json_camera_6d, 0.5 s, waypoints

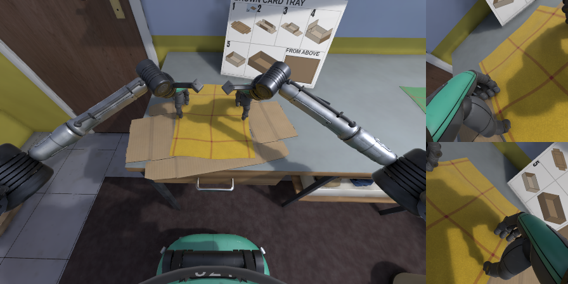R 106 -119 581, -2 56 83, -14 -82 55, 55, tips 15 12 124, 21 82 125, 4 82 125, -12 83 122, -28 84 109. L -113 -127 588, 0 56 83, -14 82 -56, 55, tips 15 -12 125, 21 -82 125, 4 -82 126, -12 -82 122, -27 -84 109. Base. Head 0 44. Camera 1218, 0 -56 -83
{"right": {"position": [0.106, -0.119, 0.581], "rotation": [-0.989, 0.110, -0.096, -0.145, -0.821, 0.552], "gripper": 0.055, "thumb": [0.015, 0.012, 0.124], "index": [0.021, 0.082, 0.125], "middle": [0.004, 0.082, 0.125], "ring": [-0.012, 0.083, 0.122], "little": [-0.028, 0.084, 0.109]}, "left": {"position": [-0.113, -0.127, 0.588], "rotation": [0.990, 0.119, -0.076, -0.141, 0.819, -0.556], "gripper": 0.055, "thumb": [0.015, -0.012, 0.125], "index": [0.021, -0.082, 0.125], "middle": [0.004, -0.082, 0.126], "ring": [-0.012, -0.082, 0.122], "little": [-0.027, -0.084, 0.109]}, "base": [0.000, 0.000, 0.000], "head": [0.001, 0.767]}

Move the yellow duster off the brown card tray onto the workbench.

{"right": {"position": [0.106, -0.114, 0.589], "rotation": [-0.989, 0.110, -0.097, -0.145, -0.821, 0.552], "gripper": 0.055, "thumb": [0.015, 0.011, 0.125], "index": [0.021, 0.082, 0.125], "middle": [0.004, 0.082, 0.125], "ring": [-0.012, 0.083, 0.122], "little": [-0.028, 0.084, 0.109]}, "left": {"position": [-0.112, -0.121, 0.596], "rotation": [0.990, 0.119, -0.075, -0.141, 0.820, -0.555], "gripper": 0.055, "thumb": [0.015, -0.012, 0.125], "index": [0.021, -0.082, 0.126], "middle": [0.004, -0.081, 0.125], "ring": [-0.012, -0.082, 0.122], "little": [-0.027, -0.084, 0.109]}, "base": [0.000, 0.000, 0.000], "head": [0.000, 0.767]}
